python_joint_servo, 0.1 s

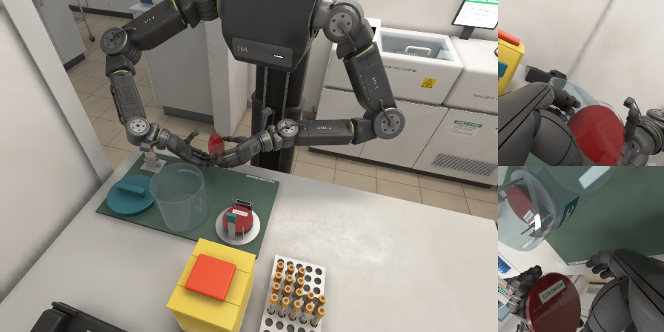R joints 58 49 -93 91 149 -56 69, 397 -58 143, -34 89 29, -7 29 -95, 81, tips 13 -21 98, 18 99 98, 3 100 100, -11 100 96, -23 97 79. L joints 9 42 -58 123 -43 -20 148, 388 -15 157, 16 -96 -24, -98 -13 -13, 81, tips 13 9 104, 17 -89 104, 3 -87 105, -11 -83 103, -23 -82 88. Torso joints 819. Base. Camera 912 297 711, -64 -27 -72, -40 91 2
right.servo_j([1.012, 0.853, -1.620, 1.596, 2.599, -0.978, 1.210])
right.gripper.move(0.081)
right.move_thumb(0.013, -0.021, 0.098)
right.move_index(0.018, 0.099, 0.098)
right.move_middle(0.003, 0.100, 0.100)
right.move_ring(-0.011, 0.100, 0.096)
right.move_little(-0.023, 0.097, 0.079)
left.servo_j([0.149, 0.739, -1.010, 2.152, -0.757, -0.355, 2.590])
left.gripper.move(0.081)
left.move_thumb(0.013, 0.009, 0.104)
left.move_index(0.017, -0.089, 0.104)
left.move_middle(0.003, -0.087, 0.105)
left.move_ring(-0.011, -0.083, 0.103)
left.move_little(-0.023, -0.082, 0.088)
torso.move(0.819)
base.move(0.000, 0.000, 0.000)

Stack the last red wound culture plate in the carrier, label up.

right.servo_j([0.986, 0.830, -1.572, 1.572, 2.601, -1.060, 1.272])
right.move_middle(0.003, 0.100, 0.099)
right.move_ring(-0.011, 0.101, 0.096)
right.move_little(-0.024, 0.097, 0.078)
left.servo_j([0.144, 0.728, -1.006, 2.160, -0.779, -0.348, 2.584])
left.gripper.move(0.070)
left.move_thumb(0.013, -0.008, 0.107)
left.move_index(0.016, -0.080, 0.106)
left.move_middle(0.004, -0.079, 0.105)
left.move_ring(-0.011, -0.081, 0.103)
